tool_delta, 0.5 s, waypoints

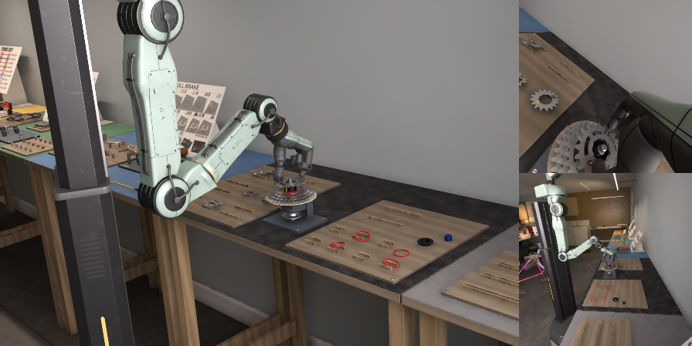R 49 572 1778, -1 100 1, 72 0 69, 36, tips 21 19 135, 20 94 136, 8 54 76, -14 52 68. Base. Camera 691, -2 29 96, 100 8 0

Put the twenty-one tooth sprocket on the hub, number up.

R500500505500500500485t500506499i501493498m500500500r500500500 B500500500
